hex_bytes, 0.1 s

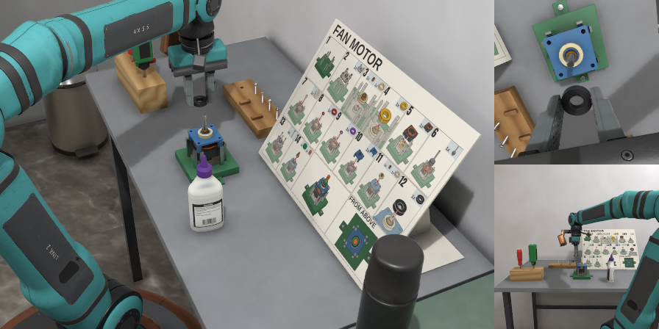R -98 735 1146, 0 100 0, -94 0 -34, 31. Camera 889, 0 62 78, 100 0 0

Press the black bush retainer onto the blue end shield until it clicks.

88280A8047EF7F97CED68
